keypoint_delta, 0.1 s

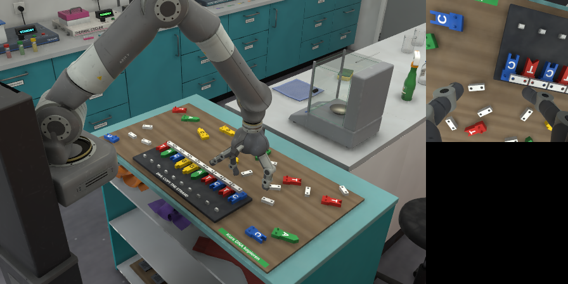R 113 822 1120, -1 100 0, -77 -1 63, 92, tips 0 -65 176, 30 125 157, 0 51 178, -30 125 157. Base. Camera 945, 0 53 85, 100 0 0

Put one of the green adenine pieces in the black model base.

R510503533482501513513500490t500510499i500499500m500488500r500499500 B500500500
